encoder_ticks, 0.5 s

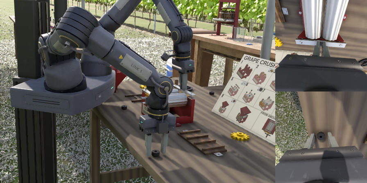R joints 46 57 42 100 -76 55 -90, 462 -297 20, 0 0 -100, 78 63 0, 43. L joints -14 41 0 102 -36 44 -100, 480 122 136, 9 6 -99, -63 78 -1, 7. Torso joints 589. Base. Camera 678 -1339 519, -25 93 -27, 96 27 4
2569,2700,2529,3187,1186,2678,1021,43,1885,2518,2045,3207,1636,2543,914,7,589,0,0,2048

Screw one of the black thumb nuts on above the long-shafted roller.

2569,2701,2528,3188,1185,2677,1022,43,1886,2532,2040,3208,1628,2528,921,0,589,0,0,2048
